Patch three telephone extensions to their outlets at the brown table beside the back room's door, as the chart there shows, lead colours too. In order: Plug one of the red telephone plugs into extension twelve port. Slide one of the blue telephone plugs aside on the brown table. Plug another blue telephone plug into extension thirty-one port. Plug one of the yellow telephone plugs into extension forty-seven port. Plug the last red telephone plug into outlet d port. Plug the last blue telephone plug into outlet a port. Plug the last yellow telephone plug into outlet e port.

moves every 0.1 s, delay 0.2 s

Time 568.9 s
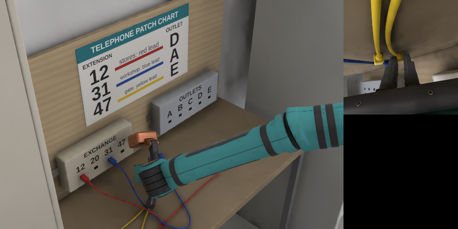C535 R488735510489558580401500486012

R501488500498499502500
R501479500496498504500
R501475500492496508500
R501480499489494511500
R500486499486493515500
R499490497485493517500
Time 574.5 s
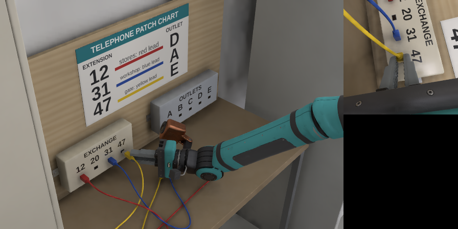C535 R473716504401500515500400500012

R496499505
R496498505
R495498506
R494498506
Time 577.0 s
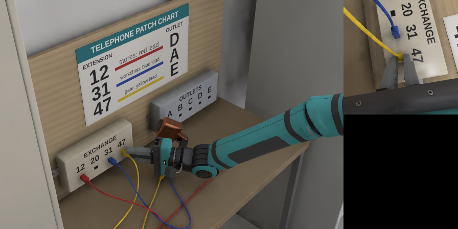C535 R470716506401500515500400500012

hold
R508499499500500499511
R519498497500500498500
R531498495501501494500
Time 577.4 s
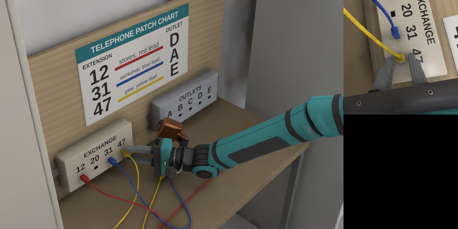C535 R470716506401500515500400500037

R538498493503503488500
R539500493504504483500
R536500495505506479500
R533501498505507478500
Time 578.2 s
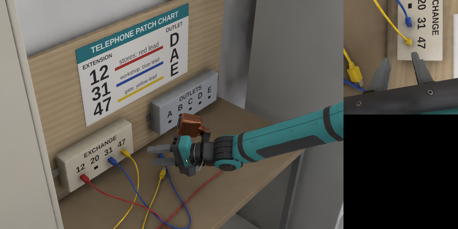C535 R490717504408530525468405494039

R533498500505510477500
R533499498505510477500
R534500496505509477500
R534501495505509477500
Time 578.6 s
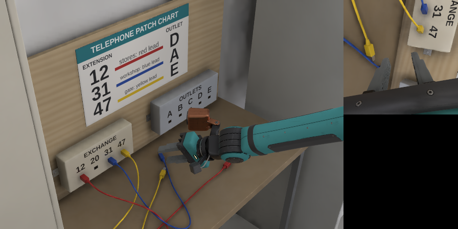C535 R500717505421549537445417494039

R535501494505509477500
R535500494506509478500
R535499495507509478500
R534498497508509479500
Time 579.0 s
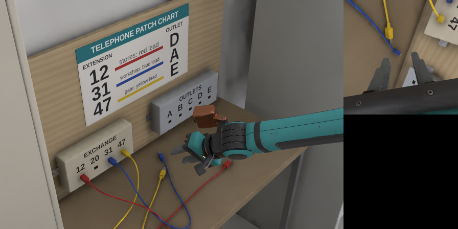C535 R509717503437563546428431496039

R534498499509510479500
R533498500509510480500
R532498500510511480500
R531498500510511480500
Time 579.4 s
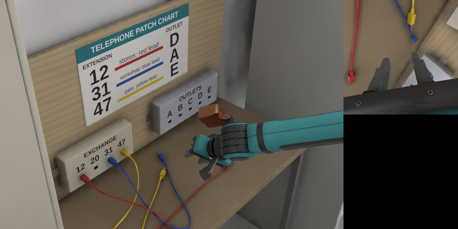C535 R520717502459571557413450499039

R530498499511511480500
R530498499510511480500
R529499497510511480500
R528499497510510481500
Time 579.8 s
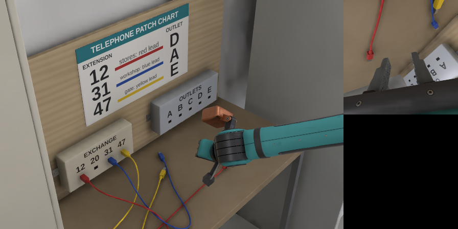C535 R532717502485570570404473507039

R525500497509509482500
R521502499508508485500
R517505502506506488500
R511507503504504492500
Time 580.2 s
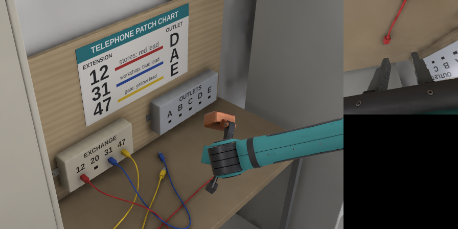C535 R540716502507563577401492515039

R507505502
hold
hold
hold
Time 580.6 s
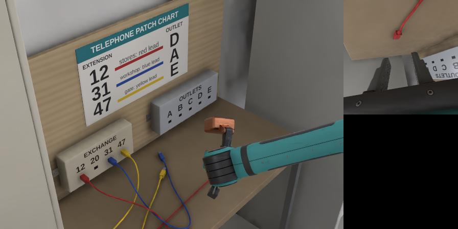C535 R544718502516558580402500519039

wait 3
R501499500
hold
hold
R503510509501501500500
R504520518
R506531528
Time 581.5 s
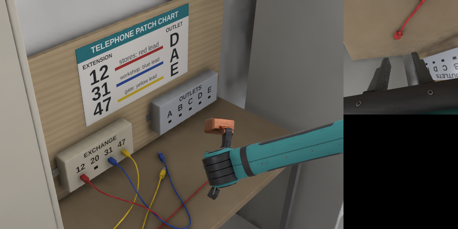C535 R544719502516558580402500520039

R506535531
R507532528
R506526522
R505518514
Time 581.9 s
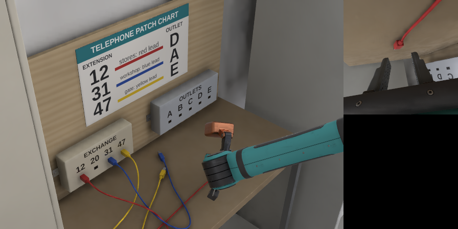C535 R545730512517558580402500521039

R503511509
R502505505
hold
hold
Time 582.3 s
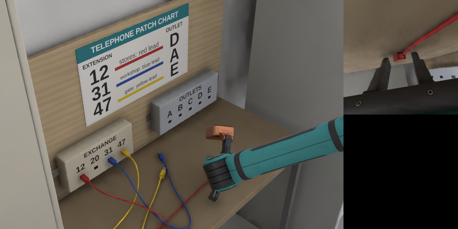C535 R546735516517558580402500521039

R501499500500500500461
hold
hold
hold
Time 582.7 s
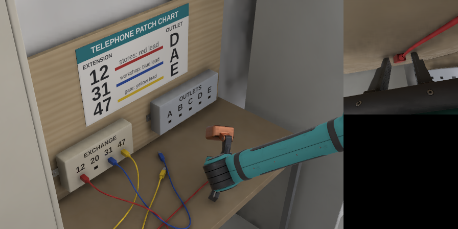C535 R546735516517558580402500521026

hold
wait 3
R501487503501498501500
R500476508502495502500
R499469517505490504500
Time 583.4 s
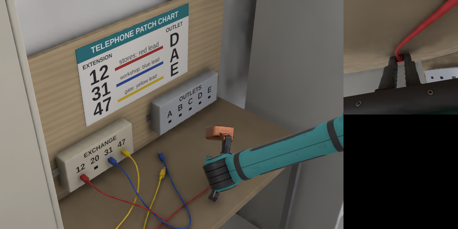C535 R546735517517558580402500520014

R498471524508485505500
R496477529511481505500
R494482531512479505500
R494485532512478505500
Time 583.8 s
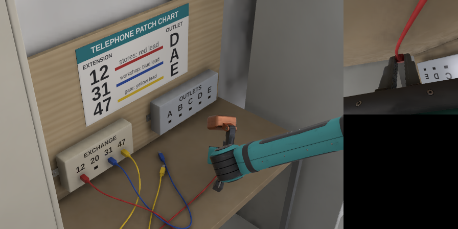C535 R545726523503552585400495507014

R493486532511477505500
R493486533511477505500
R493486534511477504500
R494485536511477503500
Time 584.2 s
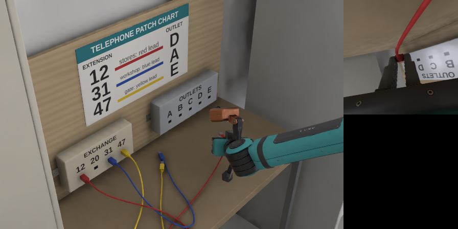C535 R543722533482542589402491485014

R496485537511478502500
R496484536510478500500
R495484536508479498500
R493484535502480494500
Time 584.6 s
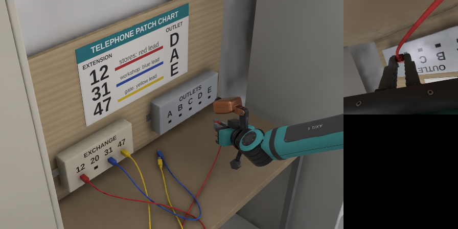C535 R541717546457529585410492457014

R492484534496481490500
R494485531490484487500
R496485527487486485500
R497487521486489486500
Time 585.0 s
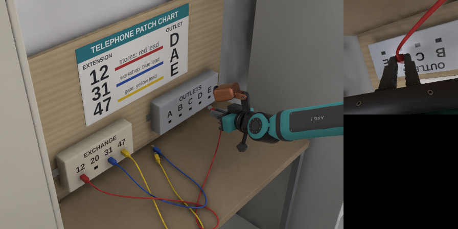C535 R538712556443532575420498440014

R497489517487490487500
R495495514490492491500
R492501513493494494500
R493503509496497497500
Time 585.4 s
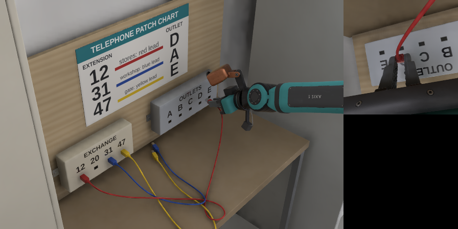C535 R536709564441554560429500429014

hold
hold
hold
hold
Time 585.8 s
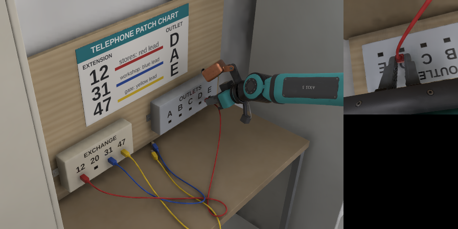C535 R535710567441557556431500428014

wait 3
R500501499
R500504499
R500506499500500499500
R501506499
R501506499
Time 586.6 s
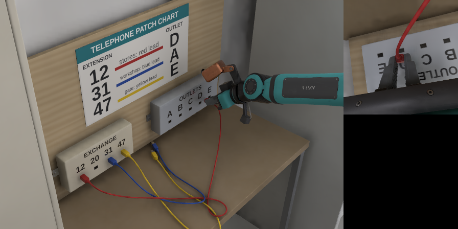C535 R534710566441557556431500428014

R500506500
R499506500
R499506501
R499505501
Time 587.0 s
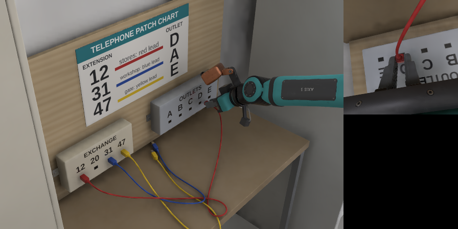C535 R534713566441558556431500428014

R498503501
R497501502
R496500503
R496499504
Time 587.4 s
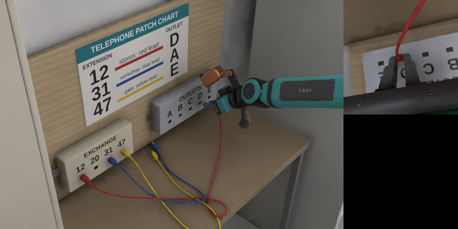C535 R534715567441558556431500428014

R496499504
R495499504
R495499505
R494498505
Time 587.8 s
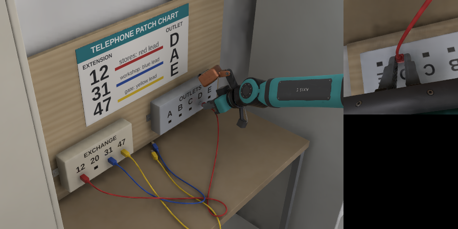C535 R532715568441558556431500428014

R494498505
R495498505
R494498505
R493498506
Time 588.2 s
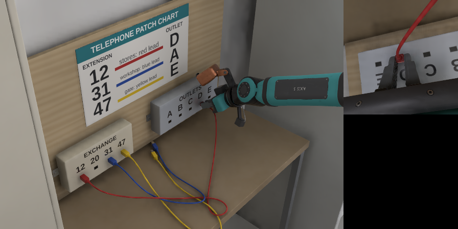C535 R531715570441558556431500428014

R492498507
R492498507
R500499499
hold
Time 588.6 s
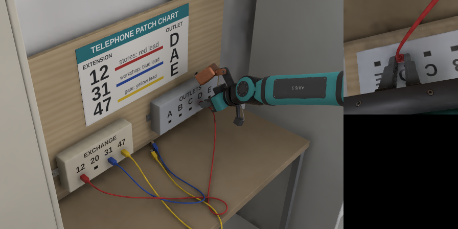C535 R530715570441558556431500428014

hold
hold
hold
hold
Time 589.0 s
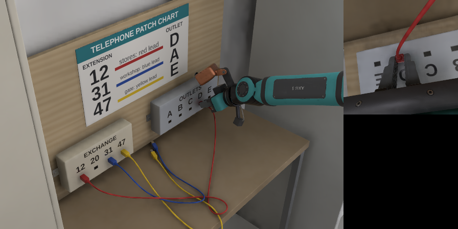C535 R530715570441558556431500428014

R500498499
R501498498
hold
hold
R501498498500499500514
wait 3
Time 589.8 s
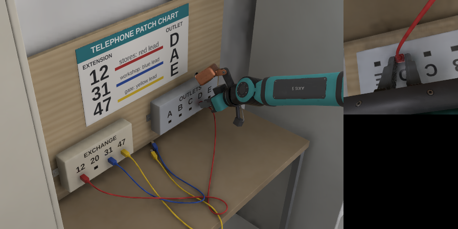C535 R530715570441558556431500428028

R502498499
R507492493501501501500
R512485486503502503500
R511481483507503505500
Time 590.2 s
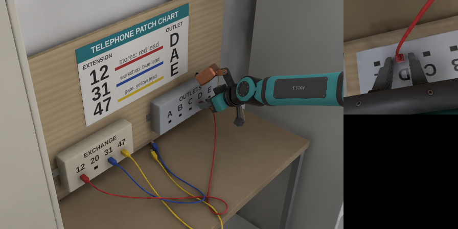C535 R530715570441558556431500427028

R508483484510505507500
R500487485512506509500
R493491484514506511500
R484494479515507513500
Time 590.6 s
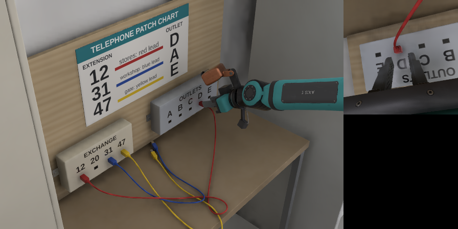C535 R533710565440548564428502431028

R474498471514508513500
R466503463510509510500
R460508458503509506500
R459510456498509502500
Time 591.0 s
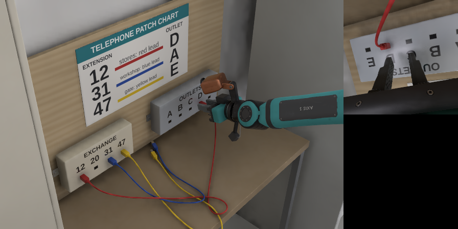C535 R526709557441529575422502437028

R460509458494509500500
R462507459492510498500
R465505461489512497500
R466504461488514495500
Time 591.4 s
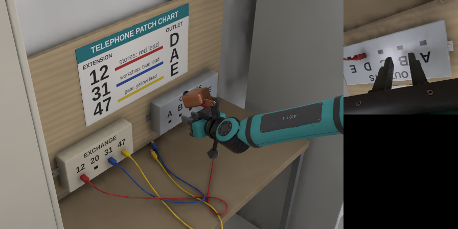C535 R513712543449531580416498446028

R466503461486516494500
R467503462486516493500
R470504465486515493500
R475507471488512493500
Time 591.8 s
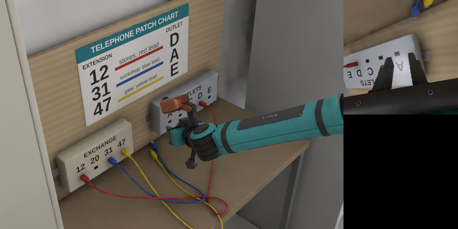C535 R501713531465545582408497462028

R480510481490509495500
R486511490493506497500
hold
hold
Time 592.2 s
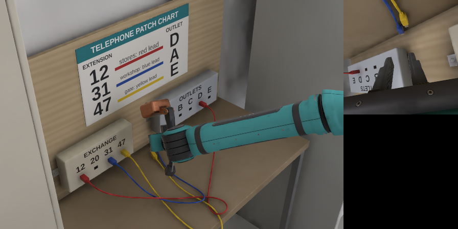C535 R494717523478557579404499473028

hold
R501498500500500500500
hold
R501500501
R499508507500501500500
